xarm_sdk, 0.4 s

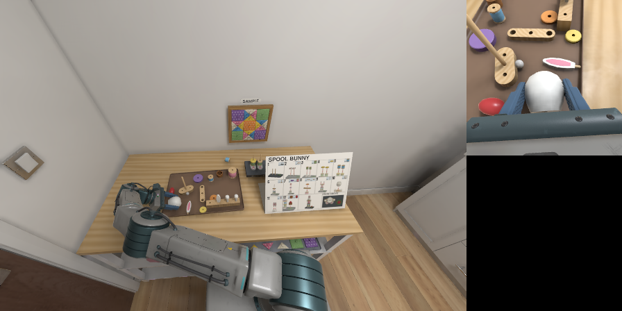R 465 412 797, 17 -69 -70, -97 -25 1, 58. Base. Camera 5 145 1561, 71 -5 -70, -7 -100 0
arm.set_servo_cartesian([465.2, 412.0, 796.8, 179.4, -45.7, -75.1])
arm.set_gripper_position(451)
base.move(0.0, 0.0, 0.0)

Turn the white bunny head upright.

arm.set_servo_cartesian([465.7, 411.4, 832.7, 179.6, -37.6, -75.2])
arm.set_gripper_position(373)
